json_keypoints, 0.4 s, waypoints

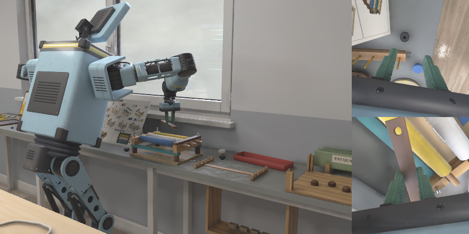R 472 -245 919, 0 -1 -100, -83 56 -1, 23. L 320 358 932, 0 1 -100, -98 18 0, 46. Base. Camera -1107 -1423 1274, 80 58 -16, 59 -81 1
{"right": {"points": [471.7, -243.4, 1038.8, 489.9, -256.6, 919.0, 454.4, -232.7, 918.7]}, "left": {"points": [319.2, 357.2, 1051.6, 287.3, 363.8, 931.5, 352.2, 351.9, 931.7]}, "base": [0.0, 0.0, 0.000]}

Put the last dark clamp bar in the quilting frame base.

{"right": {"points": [390.2, -178.7, 1043.4, 393.5, -187.7, 923.4, 385.3, -169.5, 923.5]}, "left": {"points": [319.3, 357.3, 1051.4, 287.3, 363.8, 931.3, 352.2, 352.0, 931.5]}, "base": [0.0, -0.1, 0.000]}
